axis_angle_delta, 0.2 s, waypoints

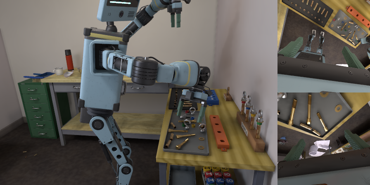R 373 -481 134, -33 -27 -91, 53 -85 5, 110. L 425 -63 539, 1 0 -100, 0 -100 0, 110. Base. Camera 71 -1334 558, 8 95 -31, 99 -10 -6

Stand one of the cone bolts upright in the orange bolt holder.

right position: -0.9 -0.5 -0.7; rotation: -0.26 0.67 0.70 5.7
left position: 0.1 0.0 -0.1; rotation: 0.15 0.98 0.15 0.1
base: 0.0 0.0 0.0
